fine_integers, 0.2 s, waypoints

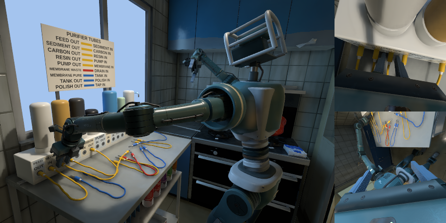R 451 -70 437, -32 65 -69, 35 -60 -72, 110. L 471 685 51, 45 20 -87, 41 -91 0, 26. Base. Camera -294 778 431, 74 -64 -22, -65 -76 4
45119,-6975,43728,-22667,-5886,2046,11000,47074,68546,5110,-28713,-6079,-7572,2569,0,0,0

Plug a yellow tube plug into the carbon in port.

45102,-6984,43736,-22667,-5884,2043,11000,45974,67853,7426,-28734,-6009,-7596,2569,8,5,-1
